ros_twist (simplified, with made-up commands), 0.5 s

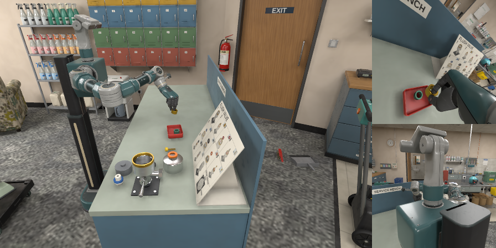R 575 -189 157, -2 -4 -100, 84 -55 1, 0, tips 15 40 124, 16 55 126, 7 45 64, -10 42 57, -22 42 52. Base. Camera 661 -1326 648, 0 89 -46, 100 0 -1

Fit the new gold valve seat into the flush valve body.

twist: {linear: {x: -0.111, y: -0.076, z: 0.059}, angular: {x: -0.03, y: 0.03, z: -0.19}}
gripper: {position: 0.000}
thumb: {thumb_x: 0.000, thumb_y: 0.000, thumb_z: 0.000}
index: {index_x: 0.000, index_y: 0.000, index_z: 0.000}
middle: {middle_x: 0.000, middle_y: 0.000, middle_z: 0.000}
ring: {ring_x: 0.000, ring_y: 0.000, ring_z: 0.000}
little: {little_x: 0.000, little_y: 0.000, little_z: 0.000}
cmd_vel: {linear: {x: 0.000, y: 0.000}, angular: {z: 0.000}}
